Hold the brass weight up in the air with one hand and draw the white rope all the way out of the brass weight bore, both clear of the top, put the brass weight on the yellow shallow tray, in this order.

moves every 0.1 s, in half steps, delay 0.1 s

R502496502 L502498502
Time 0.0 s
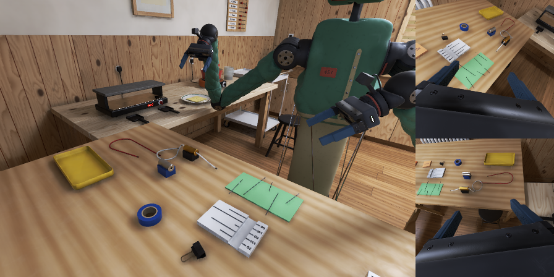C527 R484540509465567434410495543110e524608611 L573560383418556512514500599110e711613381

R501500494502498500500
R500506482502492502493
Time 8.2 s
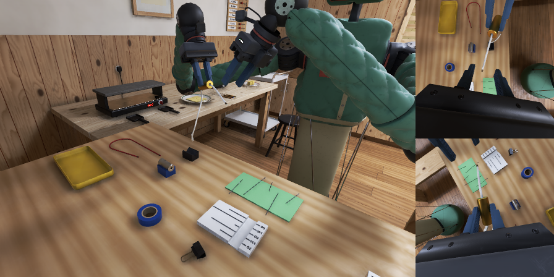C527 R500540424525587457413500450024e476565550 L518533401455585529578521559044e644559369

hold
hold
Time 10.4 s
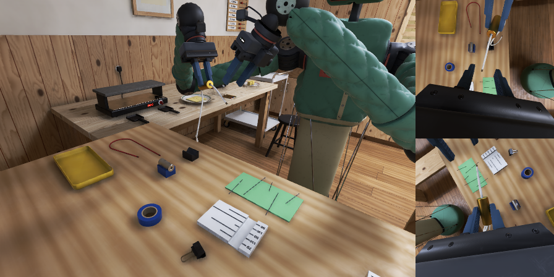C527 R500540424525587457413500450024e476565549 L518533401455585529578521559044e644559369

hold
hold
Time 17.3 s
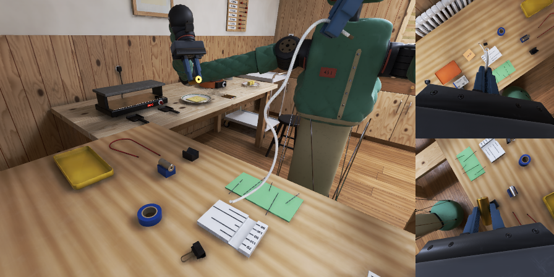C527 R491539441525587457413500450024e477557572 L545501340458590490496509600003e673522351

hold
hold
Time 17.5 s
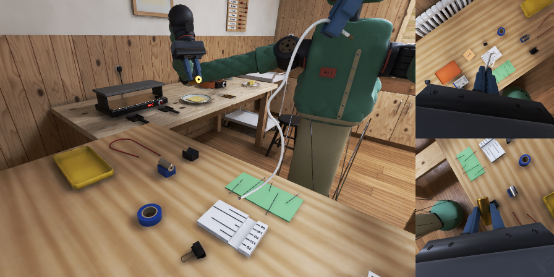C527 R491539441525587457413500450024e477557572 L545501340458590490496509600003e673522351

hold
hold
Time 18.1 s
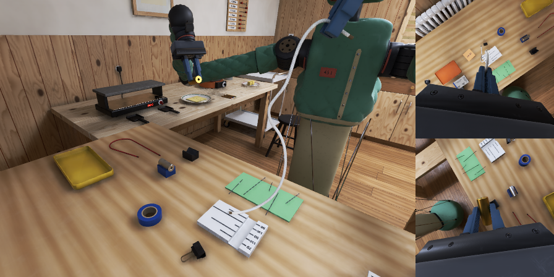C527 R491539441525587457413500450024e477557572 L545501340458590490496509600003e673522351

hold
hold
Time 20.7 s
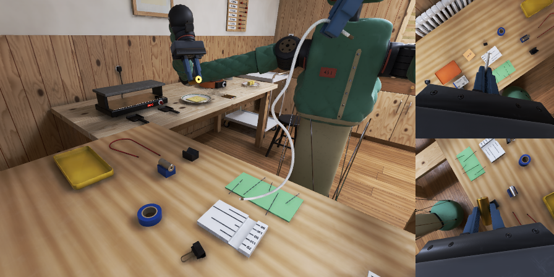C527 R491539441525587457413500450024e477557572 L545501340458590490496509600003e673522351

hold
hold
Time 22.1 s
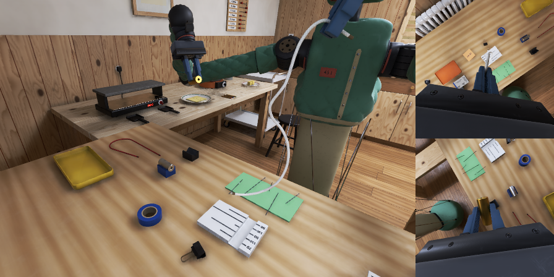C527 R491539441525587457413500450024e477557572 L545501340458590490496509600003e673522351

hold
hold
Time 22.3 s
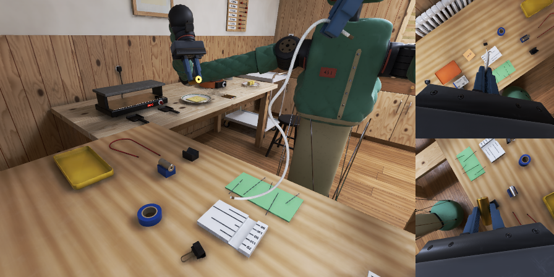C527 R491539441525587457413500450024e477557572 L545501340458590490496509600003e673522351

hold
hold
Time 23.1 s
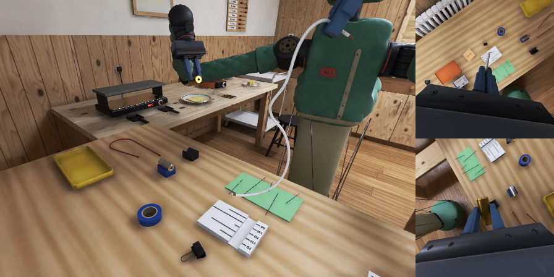C527 R491539441525587457413500450024e477557572 L545501340458590490496509600003e673522351

hold
hold
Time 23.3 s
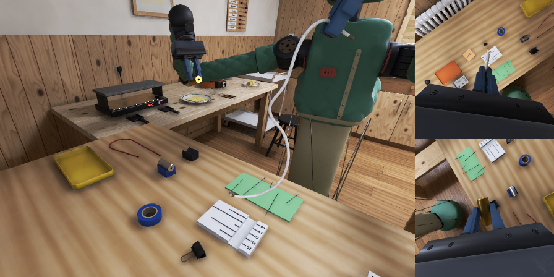C527 R491539441525587457413500450024e477557572 L545501340458590490496509600003e673522351

hold
hold
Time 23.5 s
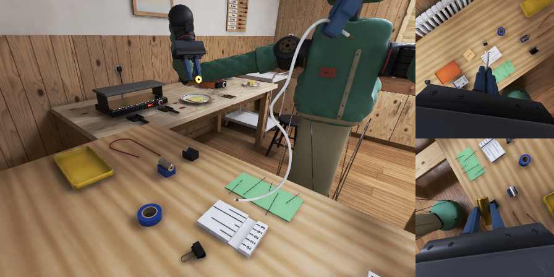C527 R491539441525587457413500450024e477557572 L545501340458590490496509600003e673522351

hold
hold
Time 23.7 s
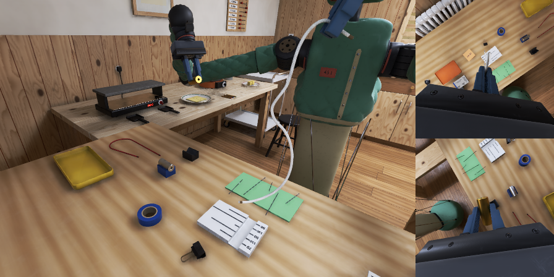C527 R491539441525587457413500450024e477557572 L545501340458590490496509600003e673522351

hold
hold
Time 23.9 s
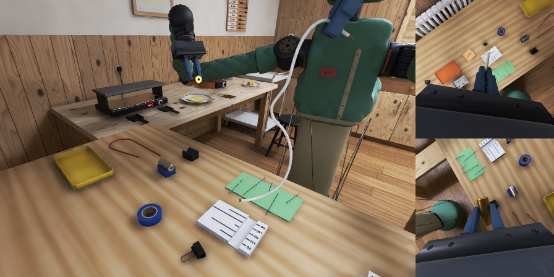C527 R491539441525587457413500450024e477557572 L545501340458590490496509600003e673522351

hold
hold
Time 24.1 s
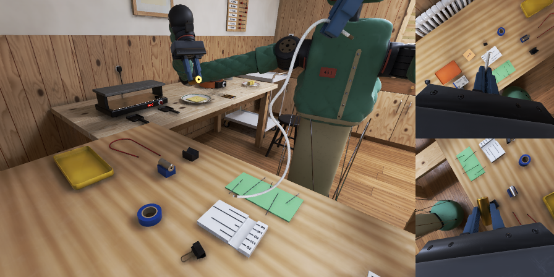C527 R491539441525587457413500450024e477557572 L545501340458590490496509600003e673522351

hold
hold
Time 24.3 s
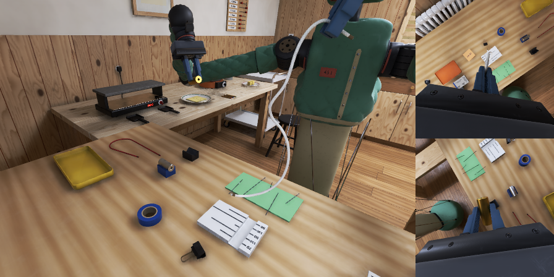C527 R491539441525587457413500450024e477557572 L545501340458590490496509600003e673522351

hold
hold
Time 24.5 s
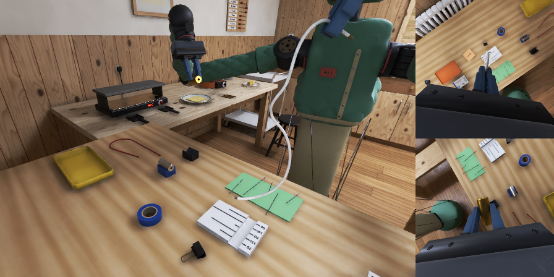C527 R491539441525587457413500450024e477557572 L545501340458590490496509600003e673522351

hold
hold
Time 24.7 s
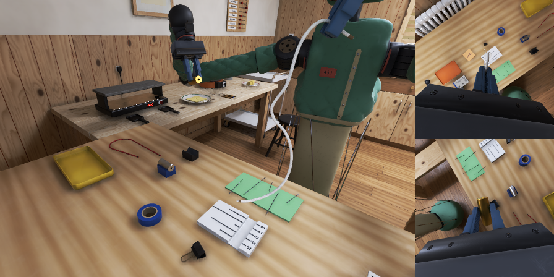C527 R491539441525587457413500450024e477557572 L545501340458590490496509600003e673522351

hold
R492500499502506500500 L514504496500498500500
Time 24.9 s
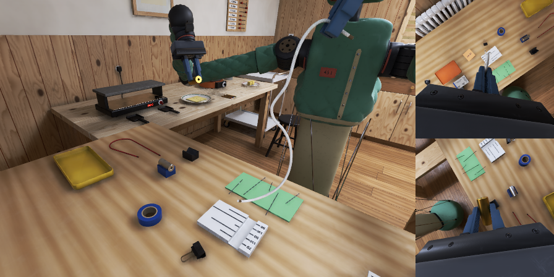C527 R491539441525587457413500450024e477557572 L545501340458590490496509600003e673522351

R479508493502512500500 L527514490500494500500
R458516486504518499500 L546530480502490500500
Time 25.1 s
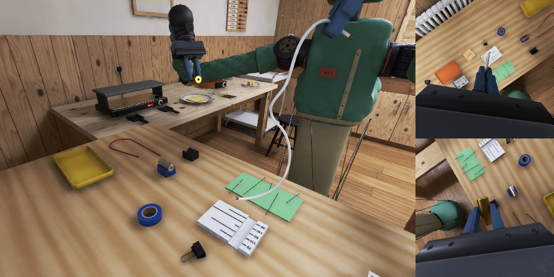C527 R490540441524587457413500451024e477557572 L546501340458590490496509600003e673523351

R443524482506526499500 L561542472502488500500
R428530477508532499500 L572556466502486500500
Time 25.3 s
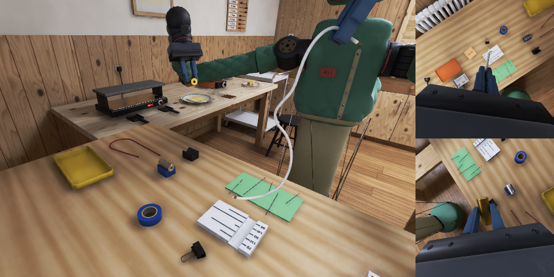C527 R486542440522587456410501456024e477558572 L550504338458590489492509599003e678525350

R422534474508536499500 L575562470504484499500
R416536473508538499500 L568572479504482499500
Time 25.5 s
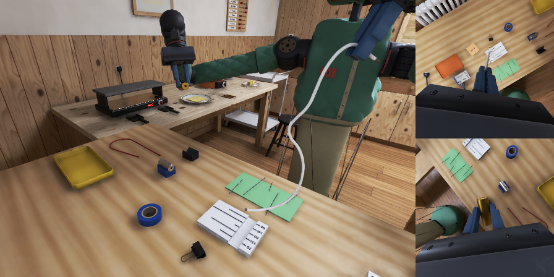C527 R479545437518588457406503467024e477558571 L557510334459590487487508599003e685529349

R416536475508538499500 L555578488504482499500
R414536477508538499500 L543590502502482500500e539564503
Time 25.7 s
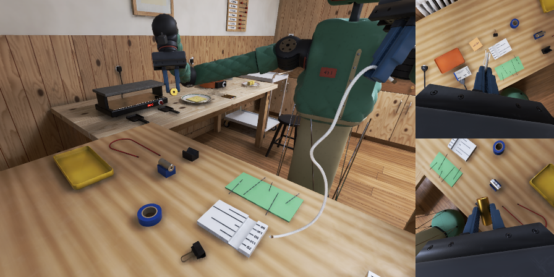C527 R470549434513590458402505479024e477559569 L564517332460590486481506598003e692535348

R416534477508538499500 L534594512502482500500e531566506
R418536475508538499500 L527598519504482499500e525564509
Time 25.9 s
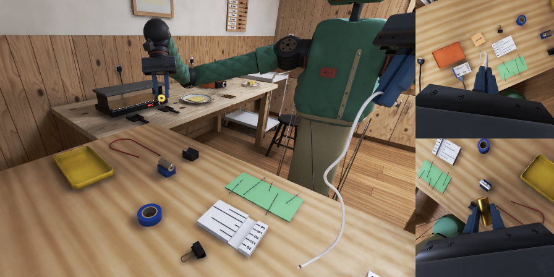C527 R461554432508591459400506493024e477560566 L568527331461591484474506597003e698541348

R418534475508538501500 L523602521504480499500e522564511
R418534475508538501500 L519602522504480499500
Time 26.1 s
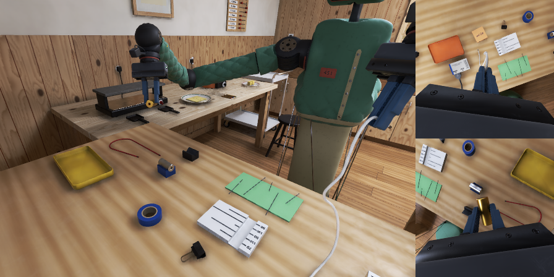C527 R452558429504592461400507507024e476562562 L571537333462591483468505595003e702548349

R416534477508538499500 L519604524502482500500
R416536477508538499500 L519604524502482500500
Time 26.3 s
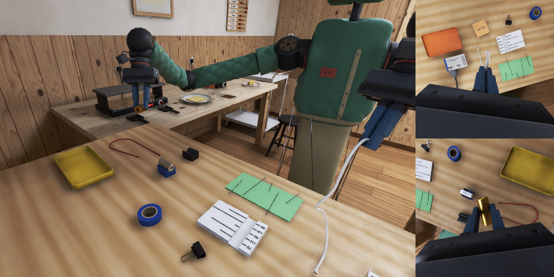C527 R443562426499593464402507520024e476562557 L573548335464591481461504592003e706554350

R418534477508538501500 L521602523504482499500
R418534475508538501500 L521604523504480499500
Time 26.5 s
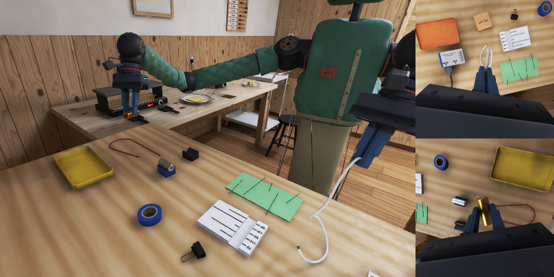C527 R434567424495594467406507533024e476563552 L574559337465591479455503589003e709560351

R418532477508538499500 L519604524502480500500
R418534477508538499500e505510415 L519604524502482500500
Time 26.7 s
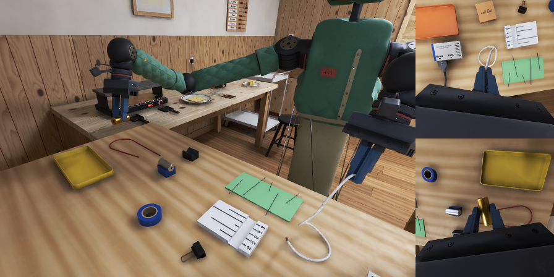C527 R425571421492595471411506545024e476564546 L576570340467592478449502586003e712566353

R418534477508538499500e506508410 L521602523504482499500
R420534477508536501500 L519594522504482499500
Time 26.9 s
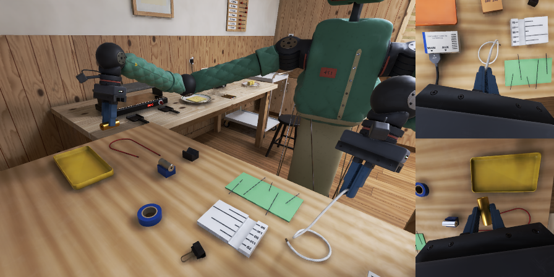C527 R416575419489596475418506557024e476565539 L578581342469592477443502582003e715571355

R418534477508538501500 L517584522502484500500
R420534477508538501500 L512560516500488500500
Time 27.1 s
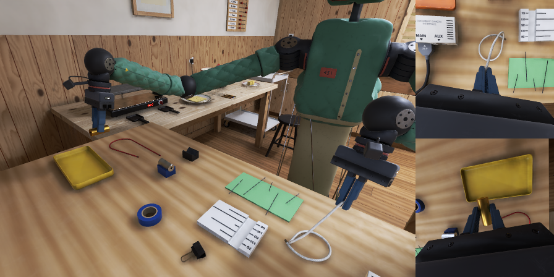C527 R408579416487597479426504567024e476565532 L580592344470592476438500579003e717577357

R426534478508536501500 L509540509500492500500
R445544483506526501500 L507518505
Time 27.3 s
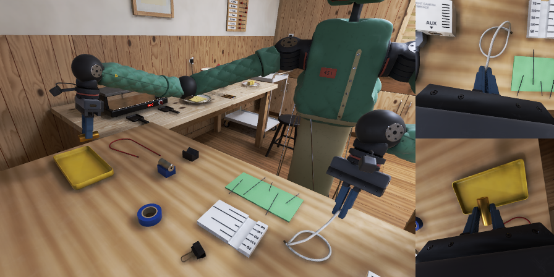C527 R399584414485598484436502577024e477563524 L581599346472593475435500576003e719581359

R469552492504516501500
R486548500
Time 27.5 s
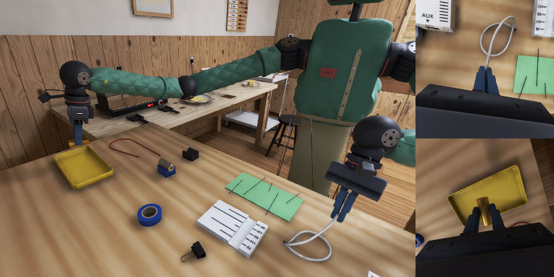C527 R392589411484598489444500583024e478562516 L581602346472593475433500575003e719582360

R496536503
R504516501
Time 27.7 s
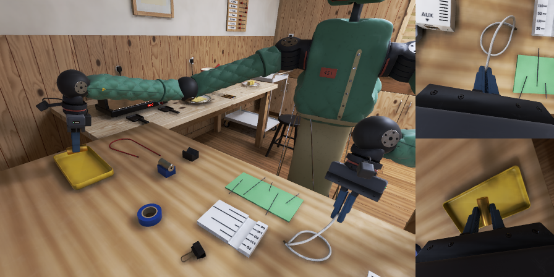C527 R390595411483598490447499585024e478563515 L581602347472593475433500575003e719582360

hold
hold
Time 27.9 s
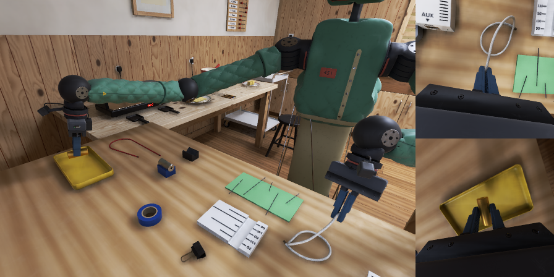C527 R390598411483598490447499585024e479564515 L581602347472593474433500575003e720582360

R504492499
hold
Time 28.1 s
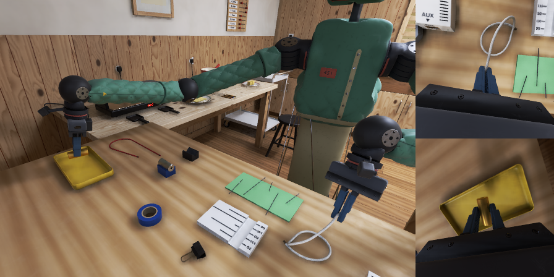C527 R391598411483598490447499585024e479564515 L582602347472593475433500575003e720582360

hold
R502494502 L500498500
hold
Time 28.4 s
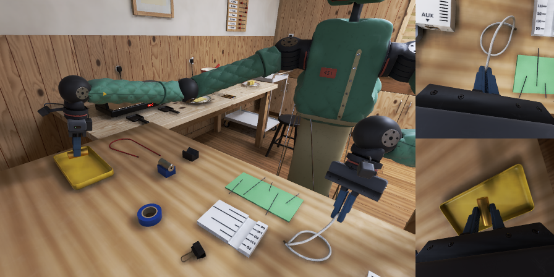C527 R391598411483598490447499585024e479564515 L581602347472593475433500575003e719582360

hold
L502496502
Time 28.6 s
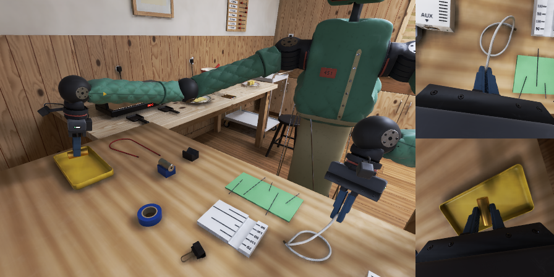C527 R390598411483598490447499585024e479564515 L581602347472593475433500575003e719582360

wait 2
R502504502 L502504502
R504516501 L505510503
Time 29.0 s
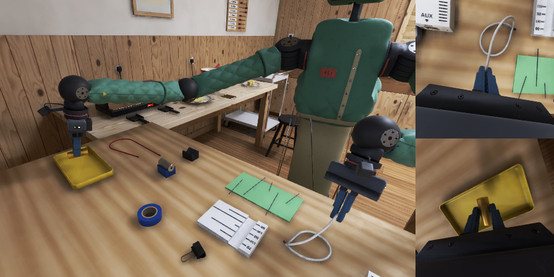C527 R390598411483598490447499585024e479564515 L581602347472593475433500575003e719582360

R504530501498502500500 L507518505
R504536501 L509520507
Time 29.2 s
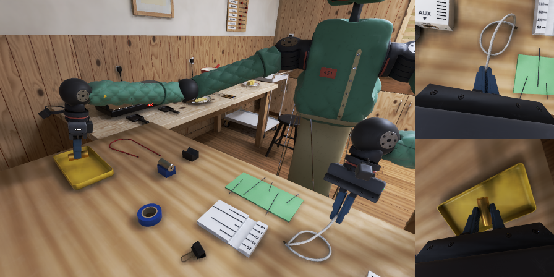C527 R390600411483598490447499585024e479565515 L581603347472593475433500575003e719582360

R504532501 L509524509502500502500
R504520501 L509522507
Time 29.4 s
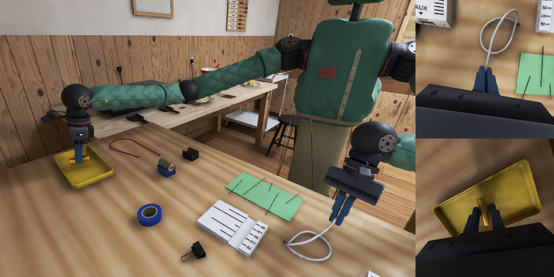C527 R391605411483598489448500585024e480566515 L582606348472593475433500575003e720583361

R502510502 L509520505
R502508502 L507512505
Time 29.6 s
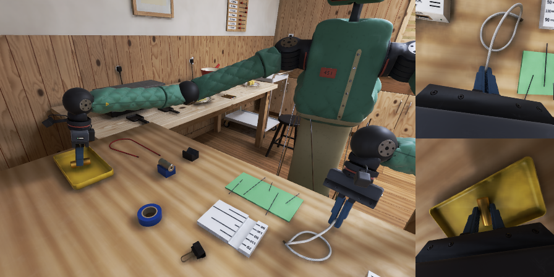C527 R391607411483598489448500585024e480568515 L583609348471593476433499575003e722585362

L505506503
hold
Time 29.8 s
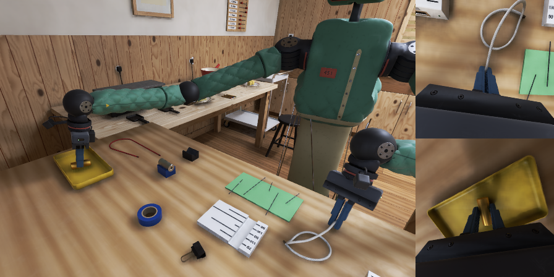C527 R391608411483598489448500585024e480568515 L583610349471593475433499575003e722586362

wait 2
R502498502500500500522 L502498502500500500533
hold
